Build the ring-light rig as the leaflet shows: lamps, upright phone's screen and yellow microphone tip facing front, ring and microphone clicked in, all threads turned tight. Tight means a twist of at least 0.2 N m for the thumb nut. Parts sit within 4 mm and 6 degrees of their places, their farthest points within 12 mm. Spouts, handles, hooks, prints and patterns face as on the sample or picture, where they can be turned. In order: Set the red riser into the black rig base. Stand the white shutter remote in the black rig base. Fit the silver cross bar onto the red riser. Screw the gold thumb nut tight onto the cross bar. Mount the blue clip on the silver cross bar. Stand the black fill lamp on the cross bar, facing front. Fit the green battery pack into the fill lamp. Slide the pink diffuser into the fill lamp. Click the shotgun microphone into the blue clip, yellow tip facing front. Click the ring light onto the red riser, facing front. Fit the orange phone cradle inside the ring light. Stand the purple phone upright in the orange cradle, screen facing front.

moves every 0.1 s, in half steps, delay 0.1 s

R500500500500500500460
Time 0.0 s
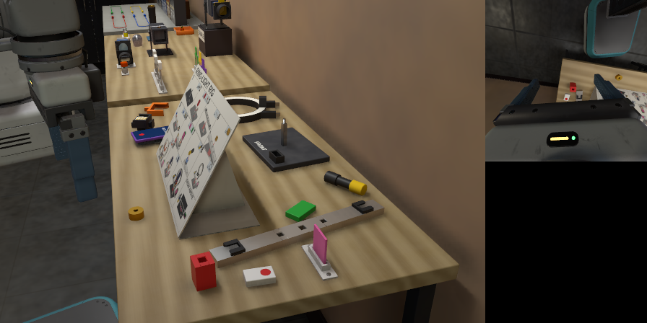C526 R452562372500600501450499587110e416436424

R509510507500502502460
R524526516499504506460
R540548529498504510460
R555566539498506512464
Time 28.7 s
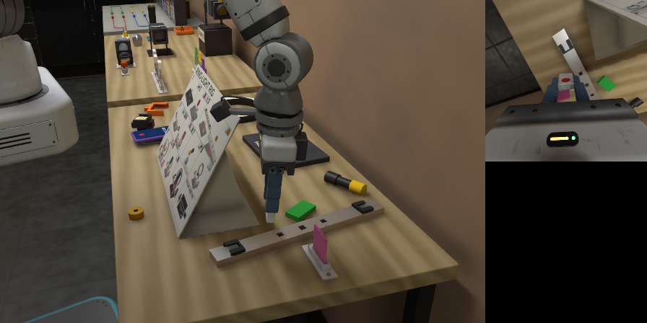C526 R513596417490600502498498600029e465464435

R520468602501488504500
R516478606502484500500
R511488609500482498500
R509496609501484496500
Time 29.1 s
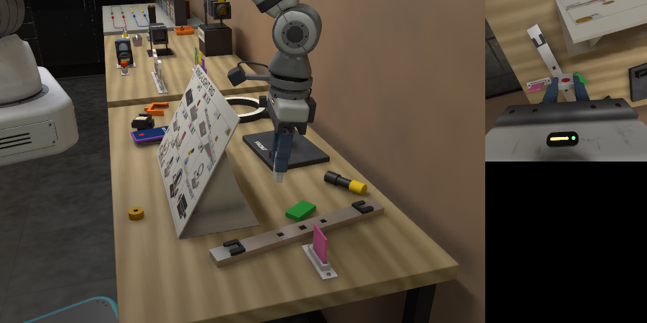C526 R517591439489599502487497599029e465461448

R509502611501486496500
R509508611501488496500
R509514609501490496500
R509516609501490496500
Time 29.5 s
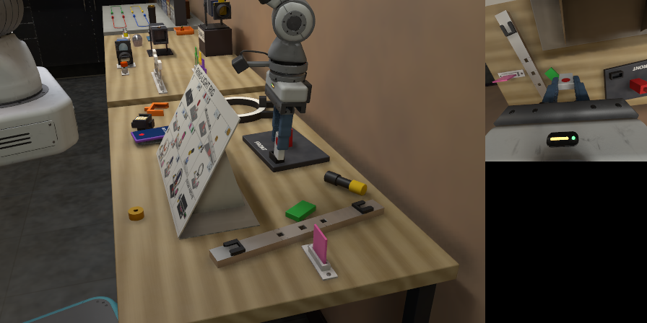C526 R519593462492600500478498598029e466461461

R509516609501490496500
R507518608501490494500
R503524608501490494500
R502532604501488494500
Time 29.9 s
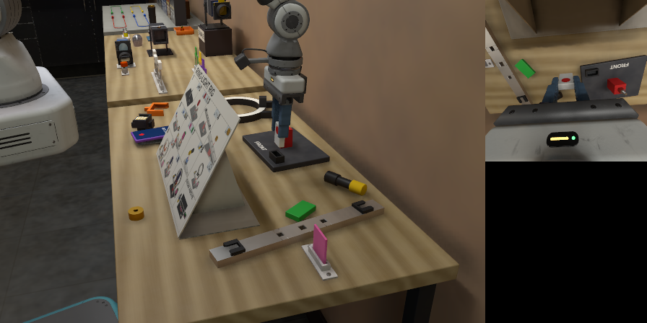C526 R520597484495600499471499596029e468464475

R501540595501488494500
R499548569503492494500
R498546538503496496500
R498530514
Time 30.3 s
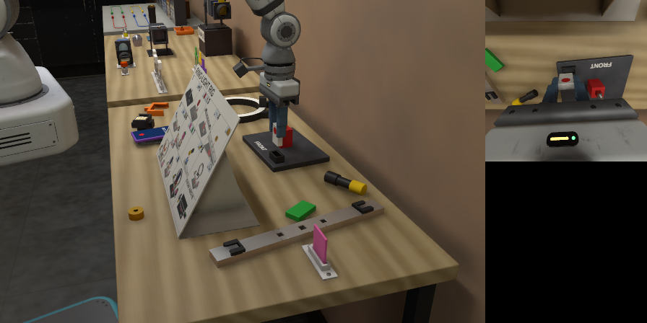C526 R520606499499600500465500594029e470471484

R499512504
hold
hold
hold
hold
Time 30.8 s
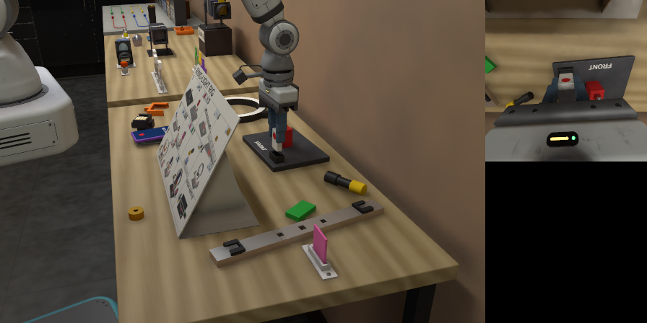C526 R520607499499600500465499594029e471472485

R500504498
R500512498
R500516498
R500516500498498498500
R500514500
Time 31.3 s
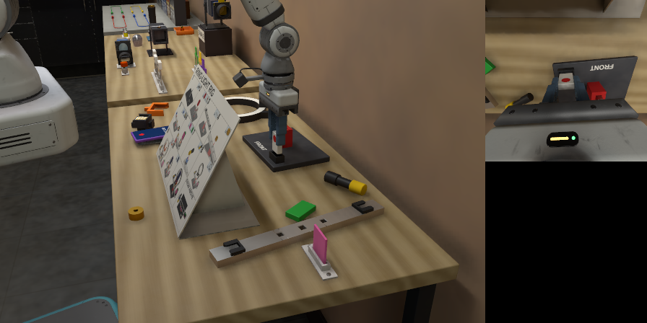C526 R520610499499600500465499594029e472474485

R498514500
R500520500
R500522500
R500516500
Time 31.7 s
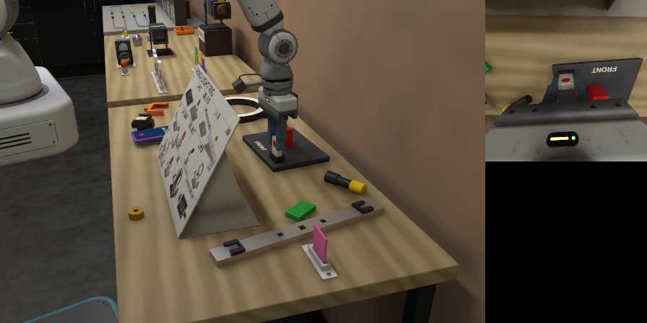C526 R520613499500600500464500593029e473476486

hold
hold
R500502500500502500515
R500500500
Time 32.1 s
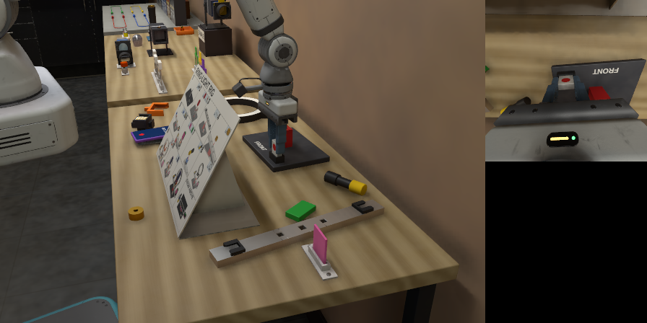C526 R520614499500600500464500593029e473477486

R500498500500500500500
hold
hold
hold
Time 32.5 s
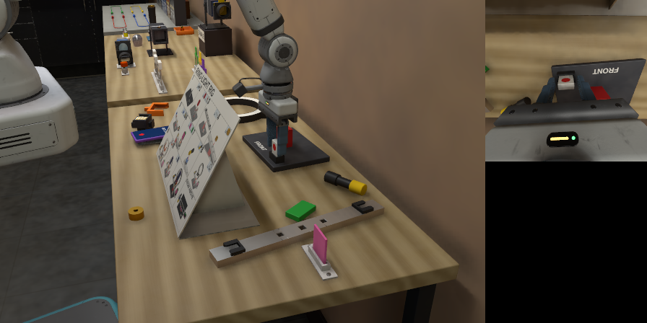C526 R520614499499600500465500594044e473476486

R500482498
R501462496500500500504
R504444488500498502500
R508438475501496504500
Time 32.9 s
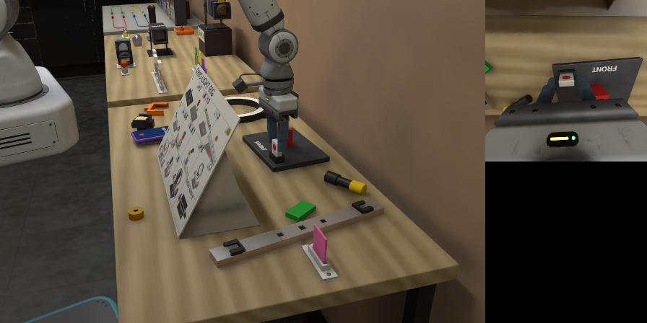C526 R520609498499600500465500593045e471472484

R517452444501494504500
R526470415501494504500
R530492399499492504500
R531504396500492502500
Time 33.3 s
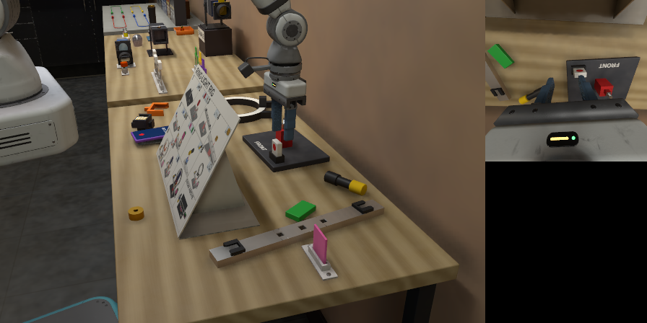C526 R524601486496600501461498592048e471469474

R526516397500494502500
R528520397500494502500
R526524397500494502500
R526524399500494502500
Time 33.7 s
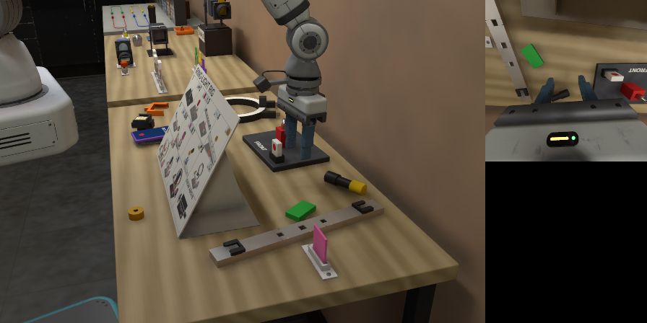C526 R530604465495600501456497590048e475474461

R518524398500494500500
R510522396500494500500
R492522397498496498500
R479522404499498496500
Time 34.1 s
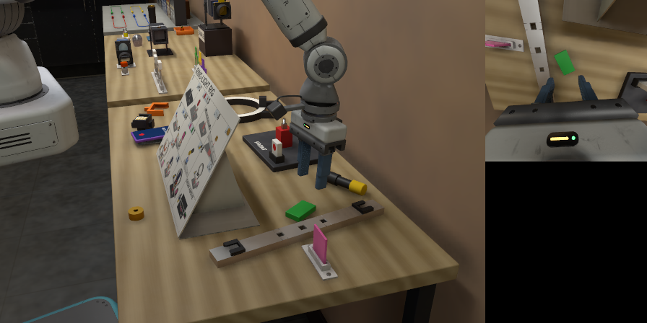C526 R533609443494600501453496588048e477479448

R469518424499504492500
R472512447497508491500
R480506475497508493500
hold
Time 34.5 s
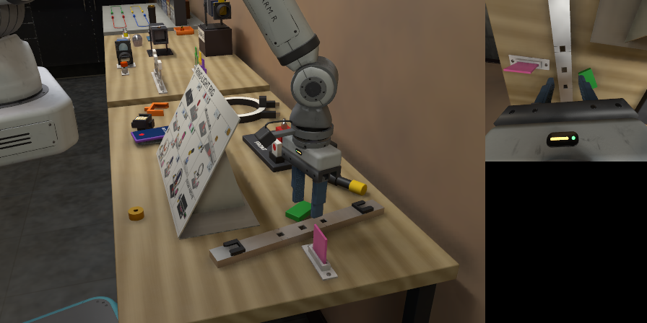C526 R528612429499600500455500589048e475478441

hold
hold
R500514500
R498532500
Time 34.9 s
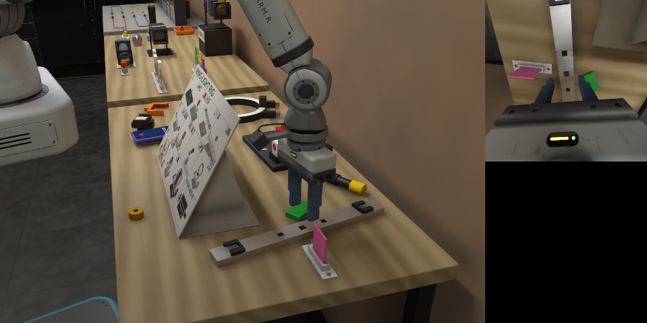C526 R527613429500600500456500590048e476478441

R498544500
R498544500
R500536500
R500526500
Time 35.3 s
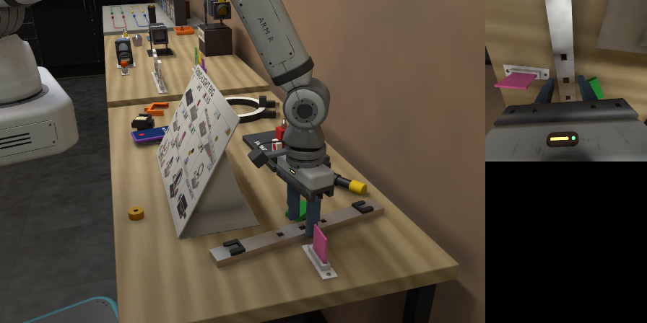C526 R527622429500600500456500590048e479485440

R500514500
hold
R500500500
hold
R500500500500498502460
R500500500500498502460
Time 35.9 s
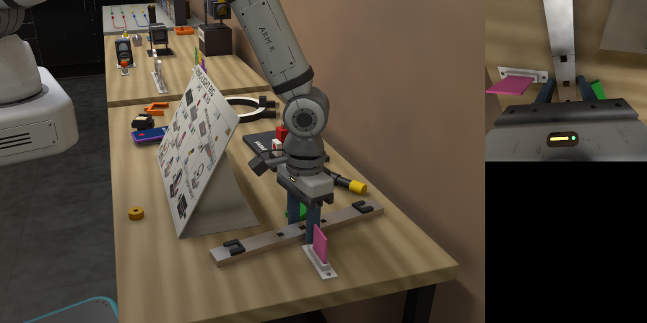C526 R527624429500600500456500590048e479486440

R500500500500500500460
R498500500500500500460
R498498500500500500465
hold
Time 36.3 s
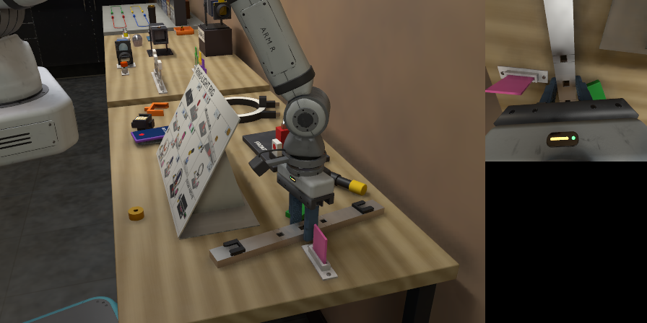C526 R527624429499600500455500589035e479486440

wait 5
R500496500
hold
hold
hold
R500480500
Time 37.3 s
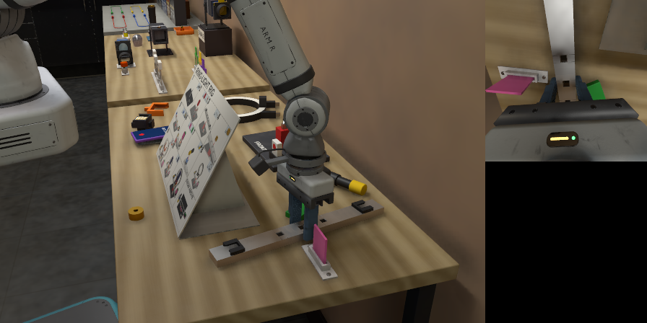C526 R527624429499600500455500589035e479486440

R502460502
R509438509502494498500
R515430521506486499500
R523434536506476499500
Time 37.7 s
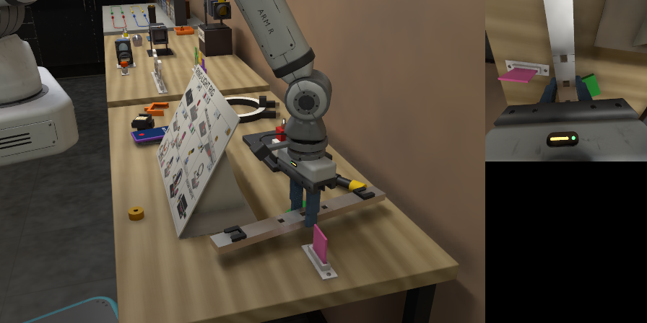C526 R529613431500600501451499587035e476479442

R524448552504468501500
R518462566500462500500
R511468571498462500500
R502472577500462500500
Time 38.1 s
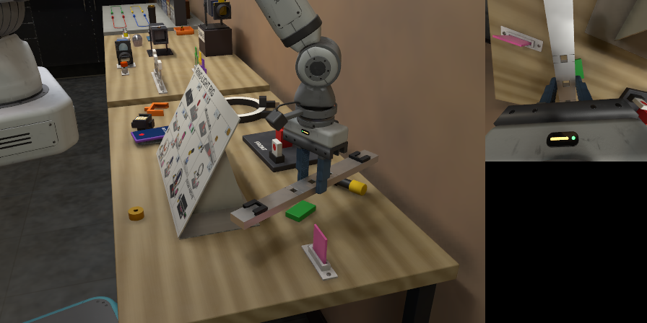C526 R532604443499600502431498572035e475474450

R497472585500462500500
R490476590500462500500
R485476595500462500500
R481476596502462502500
